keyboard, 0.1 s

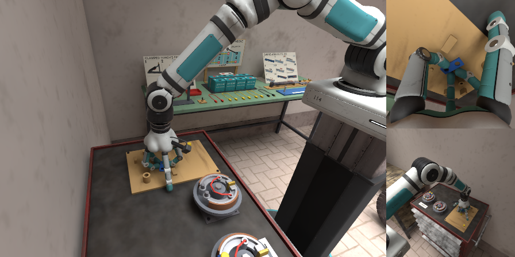R -81 471 517, 0 100 0, -100 0 -3, 19, tips 0 -16 132, 97 -31 142, 10 15 133, -10 15 132, -101 -33 139. Base. Camera 476, 3 52 85, 100 -5 0

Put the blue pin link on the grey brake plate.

> d3 r11 s3 q1 x15 index -2 0 1
